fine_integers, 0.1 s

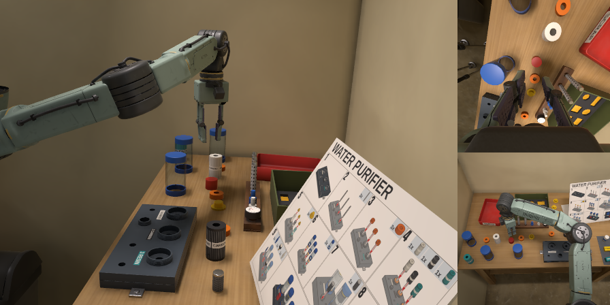R 751 167 165, 0 0 -100, 100 9 0, 32. Base. Camera 539 -957 459, 22 93 -29, 97 -22 4
75075,16675,16507,21126,23231,24,3206,0,0,0

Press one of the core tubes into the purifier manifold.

75224,16658,16320,21150,23256,-23,3206,4761,-491,-78
